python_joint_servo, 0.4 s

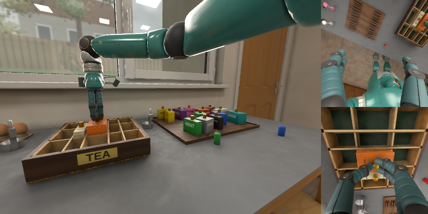R joints 104 51 -71 64 -86 94 55, 618 -209 106, -6 2 -100, -94 33 6, 2, tips 0 -10 145, 12 8 146, -12 12 146. L joints 142 58 -76 75 -62 115 -34, 486 145 415, 0 0 -100, 0 -100 0, 126, tips 0 75 145, 12 -74 147, -12 -74 147. Torso joints 417. Base. Head -46 9. Camera 165 -67 205, 69 -71 -16, -72 -70 0
right.servo_j([1.817, 0.894, -1.233, 1.116, -1.505, 1.641, 0.966])
right.gripper.move(0.002)
right.move_thumb(0.000, -0.010, 0.145)
right.move_index(0.012, 0.008, 0.146)
right.move_middle(-0.012, 0.012, 0.146)
left.servo_j([2.470, 1.006, -1.319, 1.310, -1.074, 2.008, -0.594])
left.gripper.move(0.126)
left.move_thumb(0.000, 0.075, 0.145)
left.move_index(0.012, -0.074, 0.147)
left.move_middle(-0.012, -0.074, 0.147)
torso.move(0.417)
base.move(0.000, 0.000, 0.000)
head.move(-0.801, 0.161)

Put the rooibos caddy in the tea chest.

right.servo_j([1.796, 0.889, -1.237, 1.115, -1.513, 1.619, 0.963])
right.gripper.move(0.005)
right.move_thumb(0.000, -0.012, 0.145)
right.move_index(0.012, 0.009, 0.146)
right.move_middle(-0.012, 0.013, 0.146)
